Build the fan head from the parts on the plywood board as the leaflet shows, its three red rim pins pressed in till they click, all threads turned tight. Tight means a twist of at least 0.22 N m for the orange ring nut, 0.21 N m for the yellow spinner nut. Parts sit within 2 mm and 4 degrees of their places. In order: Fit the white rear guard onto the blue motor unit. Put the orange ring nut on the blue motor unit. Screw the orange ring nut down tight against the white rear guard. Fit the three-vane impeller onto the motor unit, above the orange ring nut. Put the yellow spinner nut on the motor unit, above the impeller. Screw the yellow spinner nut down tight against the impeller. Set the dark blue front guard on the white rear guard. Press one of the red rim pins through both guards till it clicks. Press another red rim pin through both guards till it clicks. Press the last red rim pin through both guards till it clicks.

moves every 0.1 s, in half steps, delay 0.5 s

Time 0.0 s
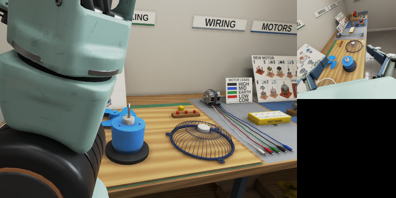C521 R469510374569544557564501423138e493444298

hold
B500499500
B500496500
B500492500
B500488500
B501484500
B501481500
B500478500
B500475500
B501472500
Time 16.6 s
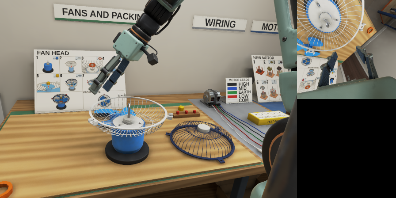C521 R463550404444583498474481405075e543451339

R451560424508488500500
R453560425508490500500
R453560423508490500500
R453560423506488501500
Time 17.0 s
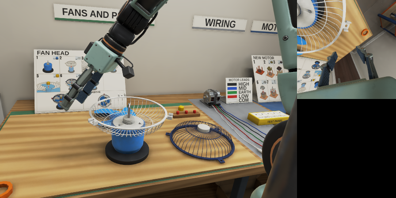C521 R448559388444583499483487402075e538451337

R454558429506488501500
R455556433507490502500
R459552440507492502500
R464546455506494501500
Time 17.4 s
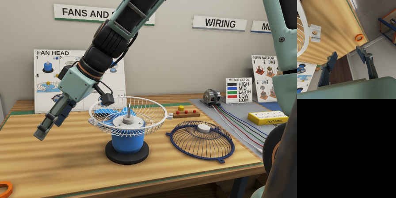C521 R437572371444583499492494401075e532454340

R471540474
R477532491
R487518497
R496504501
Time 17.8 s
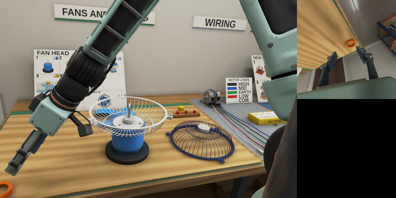C521 R427585356444583500499499400075e523460345

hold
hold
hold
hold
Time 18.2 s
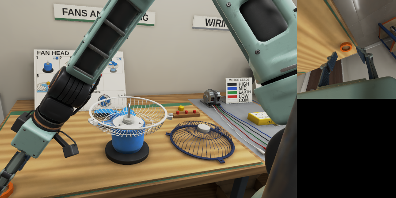C521 R422592353444583500501501400075e516465348

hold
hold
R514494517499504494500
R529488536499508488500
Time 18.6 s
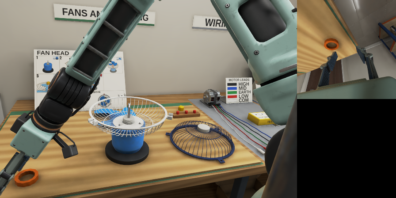C521 R422592353444583500501500400075e516465348

R540482554498512484500
R547480567498516482500e482474426
R544486563500516482500e480484441
R533494550501514485500e479496464
